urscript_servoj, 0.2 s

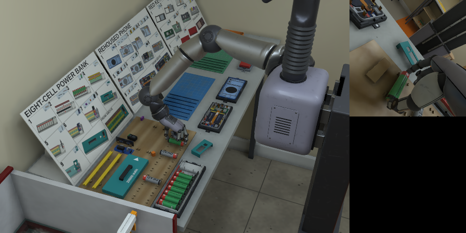R joints 99 13 34 72 -33 -76 -152, 432 -99 25, 0 0 -100, -100 -1 0, 39, tips 12 4 104, 13 74 105, 5 36 57, -8 34 51. Torso joints 828. Base. Camera -64 1010 1065, 33 -72 -61, -92 -40 -1
servoj([1.7356, 0.2284, 0.5972, 1.2627, -0.5771, -1.3310, -2.6588])
rq_move(132)
set_thumb([0.012, 0.004, 0.104])
set_index([0.013, 0.074, 0.105])
set_middle([0.005, 0.036, 0.057])
set_ring([-0.008, 0.034, 0.051])
set_torso([0.828])
set_base([0.000, 0.000, 0.0000])

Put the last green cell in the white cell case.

servoj([1.8066, 0.2427, 0.6083, 1.3450, -0.5570, -1.3300, -2.6084])
rq_move(178)
set_thumb([0.013, 0.027, 0.102])
set_index([0.015, 0.051, 0.103])
set_middle([0.005, 0.036, 0.055])
set_base([0.000, 0.000, -0.0001])
